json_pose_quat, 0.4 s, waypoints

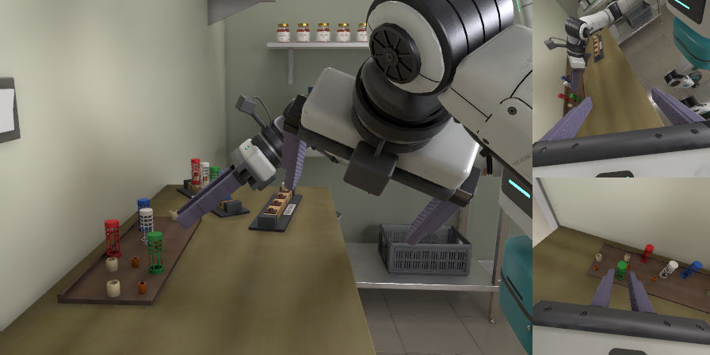R 665 31 957, 74 27 -62, 34 -94 0, 29. L 387 258 1059, 17 -76 -62, -93 8 -35, 128. Base. Camera 380 747 1196, 20 -95 -22, -98 -20 0
{"right": {"position": [0.665, 0.031, 0.957], "rotation": [0.075, -0.887, -0.158, -0.428], "gripper": 0.029}, "left": {"position": [0.387, 0.258, 1.059], "rotation": [0.185, 0.554, -0.710, 0.393], "gripper": 0.128}, "base": [0.000, 0.000, 0.000]}

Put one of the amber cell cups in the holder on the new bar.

{"right": {"position": [0.689, 0.112, 0.925], "rotation": [0.092, -0.879, -0.196, -0.425]}, "left": {"rotation": [0.185, 0.553, -0.710, 0.394]}}
